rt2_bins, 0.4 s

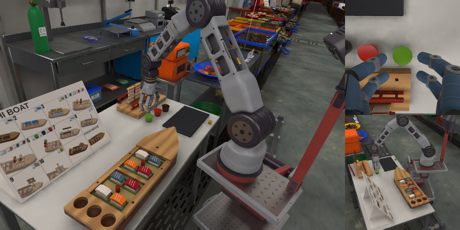R 295 -548 906, 0 1 -100, 94 34 0, 50, tips 18 -33 147, 18 33 147, -18 33 146, -18 -33 146. Base. Camera 956 265 1507, -62 -59 -52, -73 68 10

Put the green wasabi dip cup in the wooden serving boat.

0 128 129 99 128 126 128 155 128 129 128 128 127 128 128 127 128 128 128 128 128 128 128
